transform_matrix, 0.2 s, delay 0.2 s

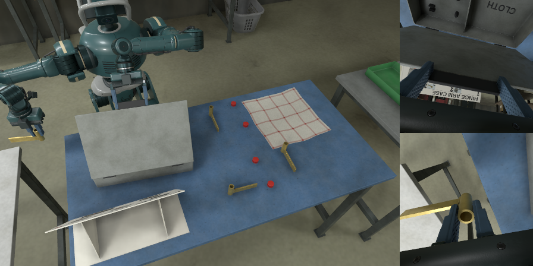R 279 -437 189, 0 0 -100, 38 92 0, 22. L 446 -74 322, 54 -17 -83, 31 95 0, 100. Base. Camera 1223 -242 1075, -54 33 -77, 50 86 2
right matrix: -0.923 0.384 -0.004 0.279 0.384 0.923 0.002 -0.437 0.004 0.000 -1.000 0.189; gripper: 0.022
left matrix: -0.787 0.305 0.536 0.446 0.253 0.952 -0.171 -0.074 -0.563 0.001 -0.827 0.322; gripper: 0.100
base: 0.000 0.000 0.000

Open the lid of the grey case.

right matrix: -0.923 0.384 -0.005 0.279 0.384 0.923 -0.001 -0.437 0.004 -0.002 -1.000 0.190; gripper: 0.000
left matrix: -0.700 0.303 0.646 0.515 0.225 0.953 -0.203 -0.095 -0.677 0.003 -0.736 0.356; gripper: 0.090
